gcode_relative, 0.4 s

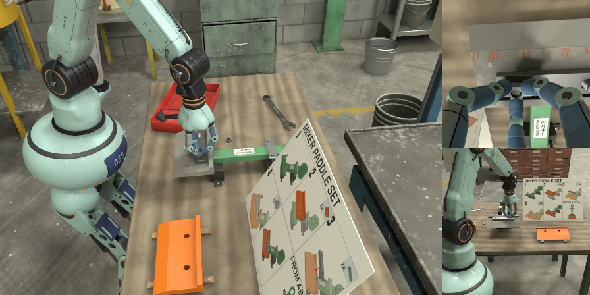R 392 -99 124, 1 0 -100, 25 97 0, 13, tips 0 -15 146, 13 7 146, -13 7 147. Base. Camera 683 -880 783, -22 75 -62, 97 24 -4

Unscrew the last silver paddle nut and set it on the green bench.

G91 G1 X0.0 Y0.2 Z-0.2 A-0.3 B0.0 C44.9 S0.0
